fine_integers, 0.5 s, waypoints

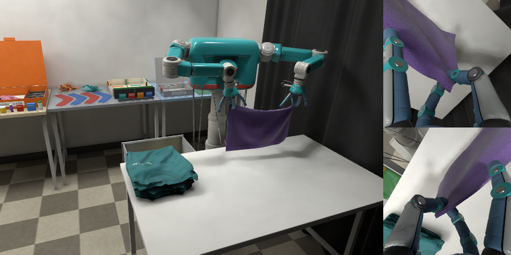R 357 -14 1125, -7 20 -98, 100 7 -6, 0, tips 0 -7 120, 75 0 122, 0 5 119, -75 0 122. L 338 361 1124, -6 -1 -100, -100 -5 6, 0, tips 0 8 120, 83 0 119, 0 -2 118, -75 0 122. Base. Camera 1773 -472 1615, -91 15 -39, 15 99 3
35676,-1377,112496,-20158,-21438,-1455,0,0,-728,11978,7510,0,12175,0,486,11898,-7520,0,12217,33801,36101,112449,22389,-21341,-583,0,0,845,12042,8319,0,11871,0,-243,11806,-7510,0,12187,0,0,0

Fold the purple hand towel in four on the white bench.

31952,-1687,111691,-20698,-20647,-1361,0,0,829,10858,7519,0,12168,0,-1771,10070,-7506,0,12225,32431,35885,111578,21586,-21886,-869,0,0,-812,10788,8541,0,11693,0,1879,9996,-7502,0,12193,-12,-1,1
